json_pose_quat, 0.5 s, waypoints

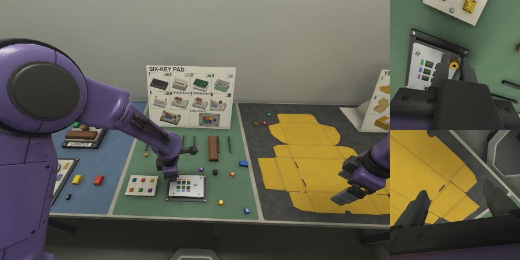R 336 -440 153, 0 0 -100, -77 64 0, 94. L 417 95 38, 0 0 -100, 98 18 0, 23. Base. Camera 129 2 637, 66 1 -75, 2 -100 0
{"right": {"position": [0.336, -0.440, 0.153], "rotation": [0.001, 0.425, -0.905, -0.001], "gripper": 0.094}, "left": {"position": [0.417, 0.095, 0.038], "rotation": [0.001, 0.639, 0.769, 0.002], "gripper": 0.023}, "base": [0.000, 0.000, 0.000]}

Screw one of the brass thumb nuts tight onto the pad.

{"left": {"rotation": [0.001, 0.952, 0.307, 0.002], "gripper": 0.011}}
